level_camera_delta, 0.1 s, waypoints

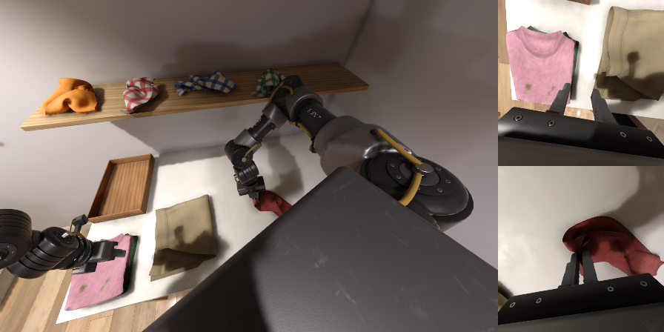R 26 682 358, 18 98 3, 97 -18 14, 8. L -429 588 101, -2 99 14, 99 0 15, 40. Base. Head -38 52. Camera 1522, 0 79 62, 100 0 0

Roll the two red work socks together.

R506498501499501509497 L500500499500500500500 B500500500 E502500
